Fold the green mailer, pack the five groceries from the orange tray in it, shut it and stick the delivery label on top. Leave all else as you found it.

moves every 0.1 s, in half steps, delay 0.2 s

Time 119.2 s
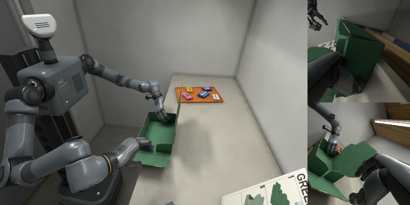C532 R485622348553579532541443571041t517518623i526575625m506575624r485575620e374628338 L515654445560579484523502597003t516457622i525437623m506437624r486437620e430628535

R509596495514508498500
R515586510504504501500
R512550512
R505516505
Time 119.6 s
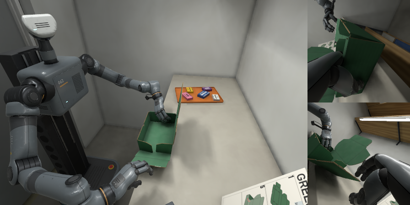C532 R486643343559569541545429555041t517518623i526575625m506575624r485575620e371637347 L515654445560579484523502597003t516457622i525437623m506437624r486437620e430628535

hold
hold
hold
hold
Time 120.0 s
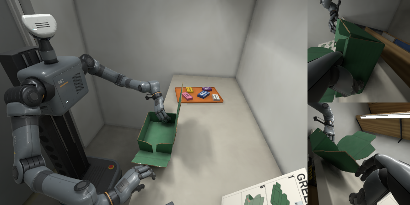C532 R488649344559570541546430555041t517518623i526575625m506575624r485575620e372639349 L515654446560579484523502597003t516457622i525437623m506437624r486437620e430628535

R498498502
R494496501
hold
R498498500
Lt506473486i499513496m500509496r500505498
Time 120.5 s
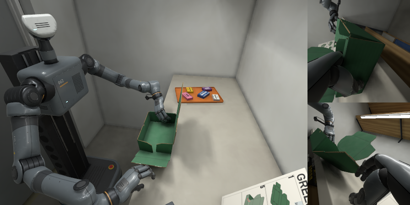C532 R487649344559570540546430555041t517518623i526575625m506575624r485575620e372639349 L515654445560579484523502597003t516457622i525437623m506437624r486437620e430628535

hold
hold
R499490530498498498500t500495500i500505499m500506500r499506500
R503478557497494493500t500489500i501511499m500511500r499511500
R509466562496484489500i501510500
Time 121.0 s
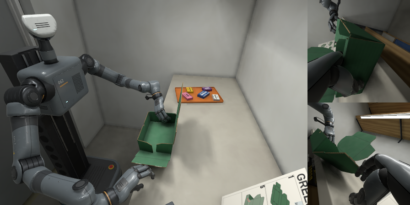C532 R487649344559570540546430555041t517518623i526575625m506575624r485575620e371639349 L515654445560579484523502597003t517457622i525437624m506437624r486437620e430628535

R519464564492472487500i501509500
R526458557490468484500i500503500
R524456554492466485500m500501500
R525464560490464486500i500499500
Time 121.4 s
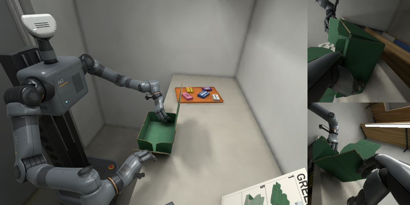C532 R489642357559567545533429562061t517508623i527586625m506585624r484585621e374640350 L515654446560579484523502597003t517457622i525437624m506438624r486438620e430628535

R527472565488464488500
R528478567487466490500
R528484567487468492500
R526500567489474494500
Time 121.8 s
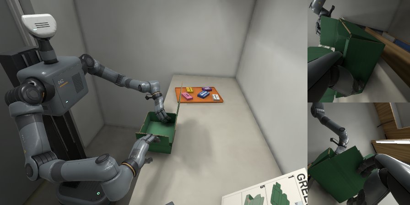C532 R494634370553565555508432573063t517507623i527586625m506586624r484586620e388635350 L515654445560579484523502597003t517457622i525437624m506438624r486438620e430628535

R525518564490482500500
R520538558481496507500i500503500
R513548547472506512500
R506534525478508509500
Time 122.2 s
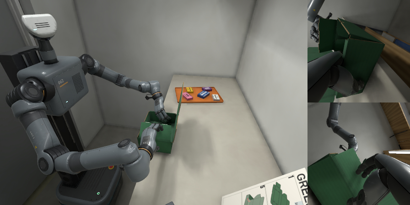C532 R500634385544568559490439578061t517507623i527583624m506586624r484586620e400630353 L515654446560579484523502597003t517457622i525437624m506438624r486438620e430628536

R501512508i500502500
hold
hold
Ri500500501
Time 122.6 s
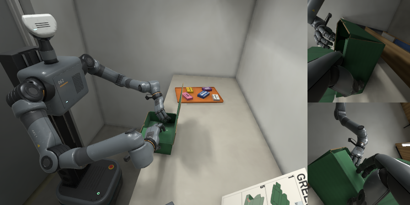C532 R501641391541578547496450586063t517507623i527587624m506586624r484586620e400631354 L515654446560579484523502597003t517457622i525438624m506438624r486438620e430627535

R500504500496502499500t500505500i500495500m500496500r500496500
R499510504484508500500t500506500m500495500r500495501
R499518506472512498500t500506500i500496500m500495500r500495500
R499520506468514497500t500505500i499494500m500495500r500495500
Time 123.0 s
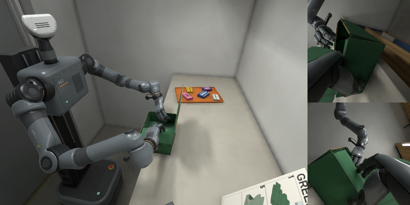C532 R501641391542578547496450587063t517508623i527588625m506585624r484585620e399631354 L515654446560579484523502597003t517457622i525438624m506437624r486438620e430627535

R501520506468514497500t500499500i500499500m500495500r500495500e480500483
R502516502476512496500m500495500r500495500
R502514498483510495500m500495500r500495500
R502512498483508495500m500495500r500495500
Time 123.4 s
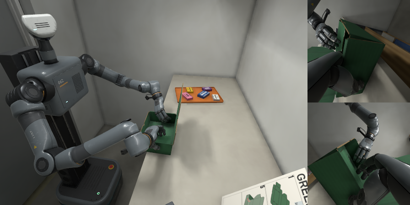C532 R501645391547585524505470595052t516513623i527584625m506579624r485578621e396632351 L515654446559579484523502597003t517457622i525438624m506437624r486438620e430628535

R500514498483508495500t500503500i500498500m500499500r500499500
R501514496483508495500t501508500i500496500m500499500r500501500
R501514496484508496500i500496500
R503510496489506494500
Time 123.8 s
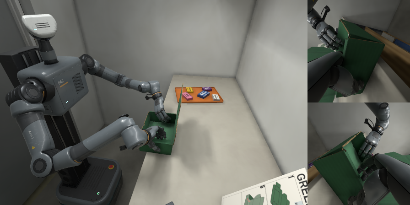C532 R502647391551586509511483598052t516511623i527585624m506575625r485573621e393632350 L515654445559579484523502597003t517457622i525437624m506437624r486438620e430628535

R501510496491504495500t500505500i500495500m500497500r500498500
R501508494493504495500t500504500m500496500r500497500
R501508494493504493500t500504500i500495500r500497500
R501508494491504493500t500504499i500495500m500496499r500497500 Lt506473487i500511496r500504498
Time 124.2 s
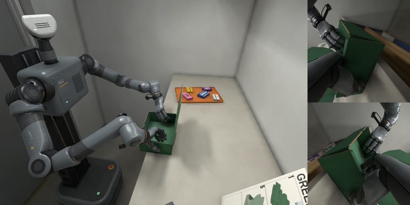C532 R502650390554584499515491599043t517519623i527581624m506574625r485574621e392633350 L515654445560579485523502597003t517457622i525437624m506437624r486438620e430628535

R501508494493504495500m500496499r500497500 Lt505480492i500507498m500506498r499503499
R501506494494500497500t500503500i500496500r500497500 Lt504481492i501507498r499503499
R501506494496498497500t500502500m500496500 Lt505478490i500509497m500507497r499504499
R501504494498498498500t500502500i500497500r500498500 Lt505475487i500512496m500509496r500504498
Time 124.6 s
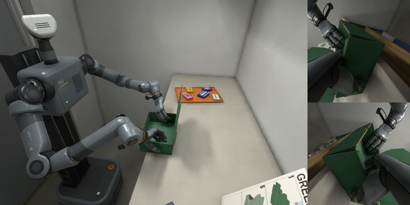C532 R502651388558581493517496598034t517524623i526577624m506571624r485570621e389634350 L515654445560579485523502597004t517457622i525437624m506437624r486437620e430628535

R501504494500496498500t500503500i500496500m500496500r500498500 Lt504478490i500509497m500508497r499504498
R501504494498496498500t500504499i500495499m500496499r500498500 Lt504482492i501507498m500507498r499504499
R501506492498496498500t500505499i500495499m500495499r500498500 Lt505478490i500510497m500508497r499504499
R501506492t500506499i500495499m500495499r500498500 Lt504482492i501508498m500507497r499503499
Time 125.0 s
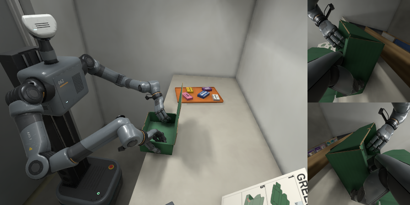C532 R502652387560580494515497599029t517526623i526575624m506569625r486567621e389634349 L515654445559579485523502597004t517457622i525437624m506437624r486437620e430628535

R499504494500498498500t500505499i500495500m500495499r500498500 Lt504480491i500509497r499504498
Rt500506499i500495500m500495499r500498500 Lt504477488i500511496m500509496r499504498
Rt500506499i500494499m500494499r500498500 Lt505473486i500513495r500505498
Rt501507499i499493499m500493499r500498500 Li500513495m500510495r499504498
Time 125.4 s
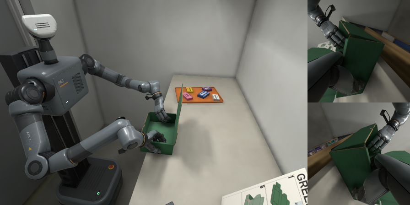C532 R503653387561579495512497599020t517532622i526571624m506566624r486565621e388634349 L515654445559579485523502597004t517457622i525436624m506437624r486437620e430628535

R501502496t501508498i499492499r500498500 Lt505473486i500514495r499504498
Rt501506498i500495499m500495499r500499500 Li500514495r499504498
Rt500501499i500499499m500499499r500501500 Li500513496r499504499
Rt500499500i500501500m500501500r500502500
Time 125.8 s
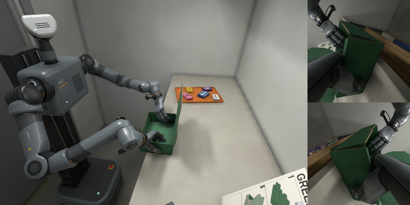C532 R502653387562579495512497599018t517533622i526569624m506565625r486563621e388634349 L515654445559579485523502597003t517457622i525437624m506437624r486437619e430628535

Rt500498500i500502500m500502500r500503500
Rm500501500
hold
hold
hold
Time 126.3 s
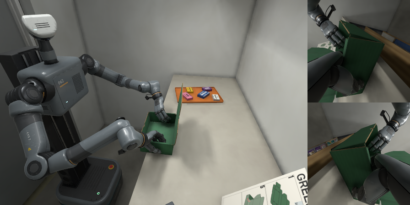C532 R503653386561579495512497599022t517532622i526572624m506568625r486565621e388634349 L515654445559579485523502597003t517457622i525437624m506437624r486437620e430628535

Rt499499502i500501501r500496500
Rr500495500
Rt500500501i500501500
Rt500503501r500501500
Rt500504500
Rt500504500
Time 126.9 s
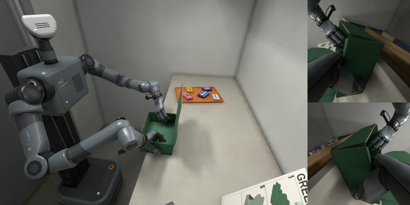C532 R502653386561579495512497599025t517530624i526573625m506569625r486563621e388634349 L515654445559579485523502597003t517457622i525437624m506437624r486437620e430628535

Rt500505500
Rt500505500
Rt501508497i500495499m500497499
Rt503520491i499488497m500492497r500498499 Lt504477489i500511496m500509496r499504499
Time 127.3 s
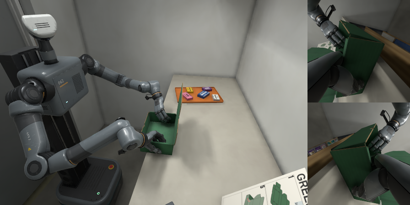C532 R502653386561579495512497599021t517534624i526574625m506569625r486565621e388634349 L515654445559579485523502597003t517457622i525437624m506437624r486437620e430628535

Rt504531484i498481495m500488496r500497499 Lt503483493i500508498m500508497r499503499
Rt504531484i499481495m500488496r500496499 Lt503482492i500509497r499503499
Ri499483496r500495499 Lt504480491i500509497r499503499
Rr500494498 Lt504482492i500508497r499503499
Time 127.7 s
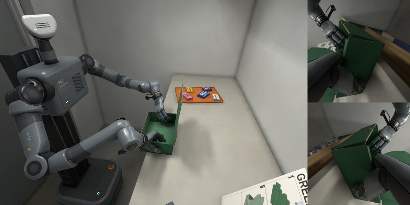C532 R503653386561579495512497599014t517538622i526570624m506567624r486564621e388634349 L515654446559579485523502597004t517457623i525437624m506437624r486437620e430628535

Rt505528486i499489497 Lt504479491i500509497r499503499
Rm500492498r500494498 Lt504475488i500511496m500509496r499503499
Lt505472486i500513496m500510496r499504499
Rt505525487 Li500513496r499504499
Li500513496r499504499
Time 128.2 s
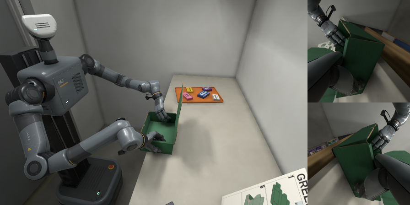C532 R502653385561579494512498599004t516543621i525563623m506563623r486562620e388634349 L515654446560579484523502597004t517458623i525437624m506438624r486438620e430628536

R501498504500500500500 Li500512496r499504499
Li500512496r499504499
Li500512496r499504499
hold
Rr500494498
hold
R499498504
R497494504 L498500498
R495492509500500500500 L497498506500500500500
R494488529 L496492528
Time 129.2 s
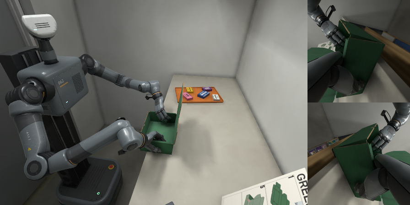C532 R502653386561579494512498599004t516543621i525563623m506562623r486562620e388633349 L515654446560579484523502597003t517458623i525437624m506438624r486438620e430628536

R494488550 L495490546
R495492558t505526487i499490497m500491497 L496494556
R494496550 L497498548
R496498528 L498500526
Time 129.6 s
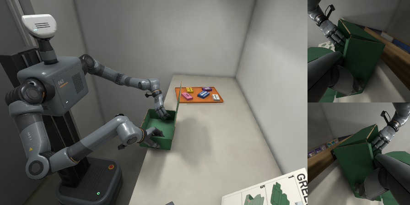C532 R501651393561579494512499599004t516543621i525563623m506563624r486562620e389634349 L514653453560579485523502597003t517457623i525437624m506438624r486438620e428626540

R499500508
L500500498500500500500
hold
R500498502500502500500
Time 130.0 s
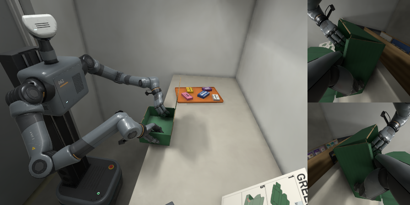C532 R500651398561579494512498599004t517543621i525563623m506563624r486562620e390635351 L514653458560579484523502597003t517457623i525437624m506438624r486438620e426625544

hold
L498498498
B501500500
R500500500 B509500500
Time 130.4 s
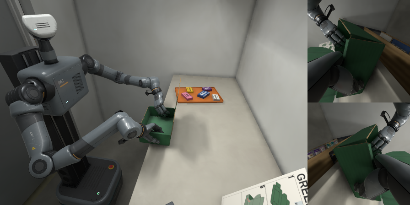C532 R500651398561579493512499599004t517543621i525563623m506563624r486562620e390635351 L514653458560579484523502597003t517457623i525437624m506438624r486438620e426625544

B522500500
B534500500
B545500500
B554500500
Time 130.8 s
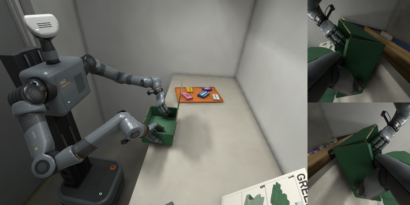C532 R506650397561579493512499599004t516543621i525563623m506563624r486562620e394635351 L519652457560578484523502597003t517457623i525437624m506438624r486438620e430625543

B559500500
Li500512496r499504498 B561500500
B559500500
Li500512496r499504498 B556500500
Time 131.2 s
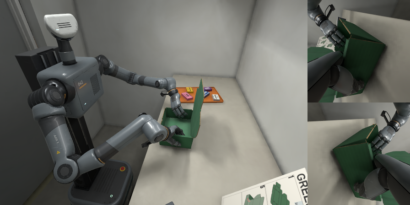C532 R530651392561579493512499599004t516543621i525563623m506563624r486562620e416635346 L544653452560579484523502597003t517457623i525437624m506438624r486438620e452625539

Li500512496r499503499 B549500500
Rt505525488m500490496r500493497 L496498499 B539500500
Li500512496r499503499 B527500500
Li500512496r499503499 B514500500
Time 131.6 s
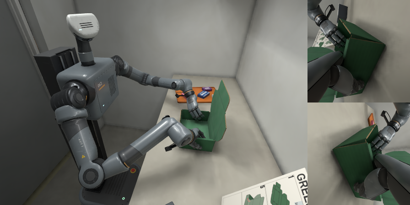C532 R554651387561579494512499599004t516543621i525563623m506563624r486562620e440635342 L567653448559579484523502597003t517457623i525437624m506438624r486438619e477625534

Li500512496r499503499
Li500512496r499503499
Li500512496r499503499
Li500512496r499503499
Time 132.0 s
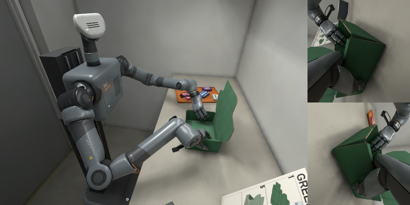C532 R559651386561579493512499599004t517543622i525563623m506562624r486562620e448635340 L572653447560579484523502597003t517457623i525437624m506438624r486438619e484625533

Li500512496r499503499
Li500512495m500510495r499503499
Li500512495r499503499
Li500512496r499503499
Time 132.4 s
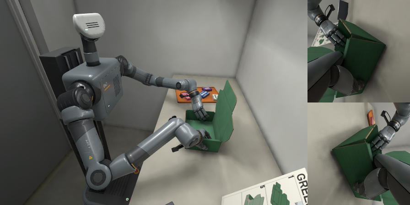C532 R559651386561579493512499599004t517543622i525563623m506562624r486562620e448635340 L572653447560579484523502597003t517457623i525437624m506438624r486438619e484625533

Li500512496r499503499
R500500500500500500500 L500500500i500512496r499503499
R500510500t503519491i500494498m500492496r500495498 L500508500t504479490i500509497m500509496r499502499
R500526500t503515494i500497499m500494497 L500518500t503483493i500507498m500507497r499502500
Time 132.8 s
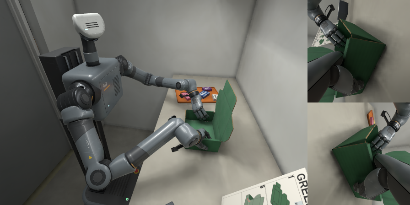C532 R558651386561579493512499599004t517543622i525563623m506562624r486562620e448635340 L572653447560579484523502597003t517457623i525437624m506438624r486438619e484625533

R498532500t502511496i501498500m500495498r500496499 L498522500t503487495i501506499r499501500
R498526500t502509497i501499500 L498524500t503488496i501504499m499506498r499501500
R500534500t502507498i501500500m500496499 L500532500t503490496i501503499m499505498r499501500
R500542500t503506498i501500500 L502540500i501502499r499501500
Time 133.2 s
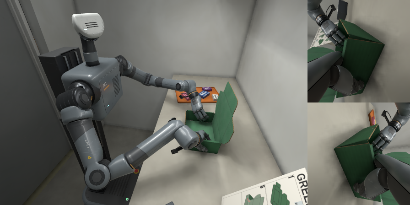C532 R558654386562578494512499599005t516542622i525564623m506563623r486562620e447636341 L572655447560578484523502597004t516458623i525437624m506438624r486437620e483626532

R500546498t503510497i500499500m500498500r500500501 L502546500t502488495i500504499m500503499r500500501
R503550496t503511496m500499500r500501501 L502550502
R503554496t503510496 L502554502t503488496
R503554496r500499500 L504556503i500503499r500501500
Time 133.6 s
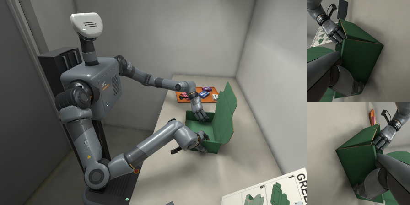C532 R558655387561579493513498599007t515540623i525564623m506562624r486561621e447636341 L572656447560579484522503597005t515459623i525438624m506438624r486437621e483626532

R505554495m500499500 Lt504489496
Ri500501500 Lt504489497m500502500
Rt504510497
L504554503
Rt503509497 Lt504489497i500502500r500501500
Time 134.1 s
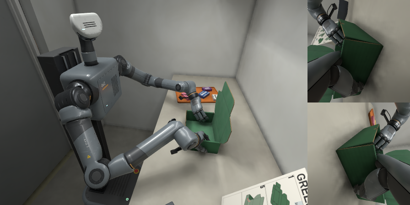C532 R558656387560580494514497599007t514539622i525563623m506562624r486561621e447636341 L571656446559579484522503598005t514460623i525439623m506438624r486437621e484626531

R503542494t502504499m500499500 L504542503t502495499i500501500m500501500
R503524494t499500500i500501500m500501500 L504524503t500500499i500499500m500499500r500499500
R505504495t500499500r500501500 L506506503t500501500
R505486495t500498500i500502500m500502500r500502500 L504488503t500501500i500498500m500498500r500497500
R503476496t500498500i500503500m500503500r500503500 L504478503t500502500i500498500m500497500r500497500
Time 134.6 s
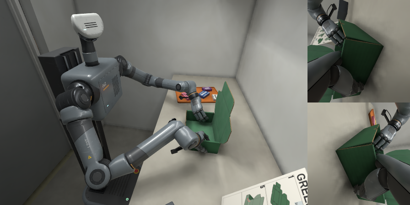C532 R558656387559581493513498599008t514539623i525563623m506562624r486561621e447636341 L571656446558580485522503597007t514461623i525438623m506438624r486437621e484626531

R498478498t500497500i500504500m500503500r500504500 L499478504t500503500i500497500m500496500r500496500
R496484499t501486500i501510501m500509500r499509500 L495482503t501514500i501489501m500491500r499492500
R496488499t502483501i501513502m500511501r499511500 L496488501t502519500i502484501m500487500r499489500
R498470500502502512500i501509501m500508500 L496470499504500513500t502522500i502480501m500484500r499485500
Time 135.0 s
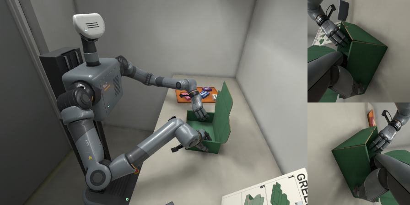C532 R558651386560579493513499599015t514536623i525567623m506566624r486565621e448635340 L572652447559579484523502597013t514464623i525434624m506434624r486433621e484625533

R498440502505506533500m500503500 L494438501509498534500t502520500i502481500m500482500r498483500
R496422499508512544500t501497500i500499500 L493420505511492544500t501519500i502483500m500482500r498481500
R495424493510516544500t501498500i500497500e564456506 L490424513509486546500t501519500i502483499m500482500r498482500
R489436482511526536500 L492440529502474537500t501514500i501487499m500486500
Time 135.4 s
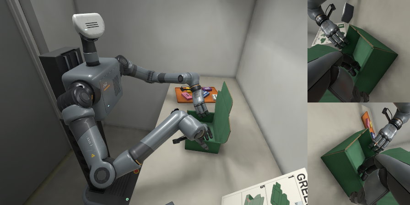C532 R557642387547588494516499599040t516520624i526578624m506575624r485575621e453631339 L570643447546588489521501598060t516489624i527411625m506414625r484415621e489620532

R482454469513540524500 L492462549498458526500t500510500i501493500m500493500r499493500
R476466456514550516500 L494478566495448517500i500499500m500499500
R474474447514554512500 L495486574494442511500t500502500i500503501m500501500r500499500
R472480445515556508500 L502492579495440509500i500503501
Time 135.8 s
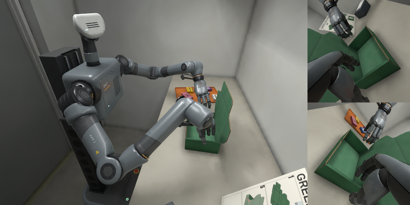C532 R553630381523597494539496592040t517519624i526575624m506575624r485575621e461624338 L568632456525597498496503600094t517507624i529395624m506398625r483399621e493613533

R467484450513556508500 L512496581495442509500
R457484453513558508500 L525498589493444507500
R446486457513558508500 L536502596495448507500
R437488464513558508500e445528500 L544504600495450505500
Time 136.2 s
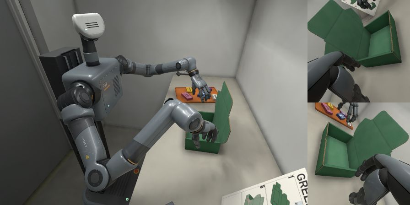C532 R546625370514599497575491566040t517519624i526575624m506575624r485575621e452627334 L569630474517598503453506588092t517508623i528400625m506399625r483399621e484612543

R430490467513558508500 L551506603495450505500
R447492478509542505500 L553508603497452506500
R477498490502518502500 L553506603497452506500
R496502499500504502500 L555506603495450503500
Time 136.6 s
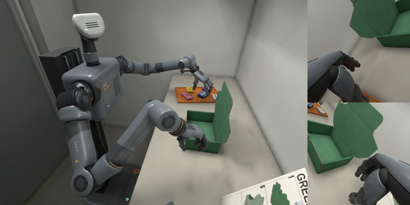C532 R532623362509600502596490527040t517519624i526575624m506575624r485575621e439633334 L579631496511599504423506563092t517508623i529399625m506399625r483399621e479611547

R502502502 L555508603495450503500
L553508603497452506500
L553506603497452506500
L555506603497450504500
